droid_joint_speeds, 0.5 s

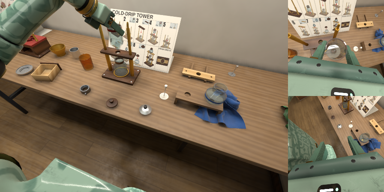R joints 88 67 -33 126 -86 99 -36, 360 -186 1230, 19 71 -68, 96 -26 -1, 69. L joints 79 58 -48 100 -133 92 -14, 604 312 1103, 60 -25 -76, -39 -92 1, 55. Torso joints 300. Base. Camera 152 26 1330, 59 22 -78, 35 -94 0

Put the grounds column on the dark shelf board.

[0.00, 0.00, 0.00, 0.00, 0.00, 0.00, 0.00, 0.38, -0.03, -0.18, -0.07, -0.45, -0.26, -0.18, 0.17, 0.59, 0.000, 0.000, 0.000, 0.000]
